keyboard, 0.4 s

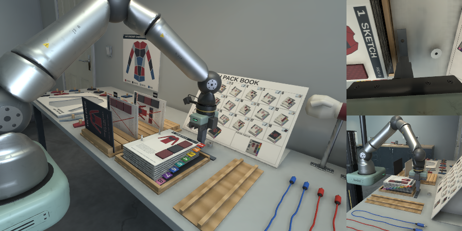R 127 314 618, 0 100 0, 67 0 74, 0. Camera 349, 3 33 95, 100 -8 0

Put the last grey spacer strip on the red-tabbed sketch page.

> f13
